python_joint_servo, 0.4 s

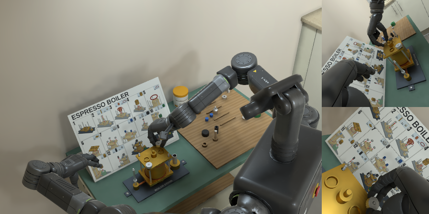R joints 93 37 -102 111 46 -72 86, 506 -111 152, 3 0 -100, 100 -1 3, 14, tips 14 32 124, 24 61 125, 5 62 125, -10 43 56, -22 42 51. L joints 78 22 -45 31 103 -99 -87, 596 194 209, -4 -28 -96, 10 95 -28, 96, tips 15 12 123, 21 -106 124, 4 -106 125, -13 -107 122, -28 -104 102. Torso joints 289. Base. Camera -147 727 1281, 45 -60 -66, -83 -56 -6
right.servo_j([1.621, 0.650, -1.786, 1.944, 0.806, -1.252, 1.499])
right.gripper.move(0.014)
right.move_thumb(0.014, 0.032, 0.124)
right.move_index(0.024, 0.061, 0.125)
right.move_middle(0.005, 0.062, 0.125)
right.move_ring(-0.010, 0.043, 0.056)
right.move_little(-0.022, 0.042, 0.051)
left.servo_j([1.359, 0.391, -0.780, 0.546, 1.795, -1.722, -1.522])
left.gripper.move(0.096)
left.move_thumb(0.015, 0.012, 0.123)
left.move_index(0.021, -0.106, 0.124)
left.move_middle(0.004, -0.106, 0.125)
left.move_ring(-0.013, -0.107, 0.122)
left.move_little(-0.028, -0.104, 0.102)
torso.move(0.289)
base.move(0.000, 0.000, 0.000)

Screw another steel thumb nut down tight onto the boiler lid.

right.servo_j([1.601, 0.587, -1.777, 1.920, 0.793, -1.403, 1.682])
right.gripper.move(0.000)
right.move_thumb(0.024, 0.058, 0.114)
right.move_index(0.021, 0.049, 0.121)
right.move_middle(0.006, 0.049, 0.119)
right.move_ring(-0.010, 0.042, 0.056)
left.servo_j([1.356, 0.386, -0.782, 0.532, 1.793, -1.719, -1.533])
torso.move(0.292)
